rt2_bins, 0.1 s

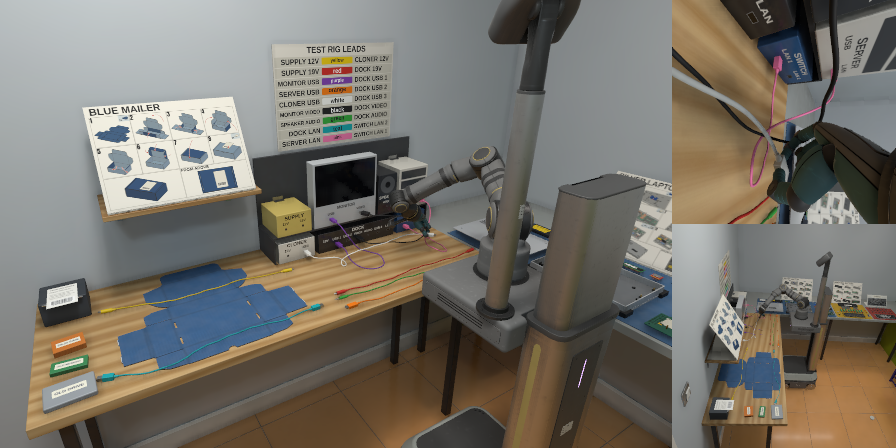R 467 -99 65, -45 -36 -82, 63 -78 0, 5, tips 14 27 91, 17 50 92, 5 38 52. Base. Camera -637 930 753, 80 -45 -40, -50 -87 -1

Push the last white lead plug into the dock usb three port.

0 126 129 129 128 128 137 255 128 128 128 128 128 128 128 128 128 128 128 128
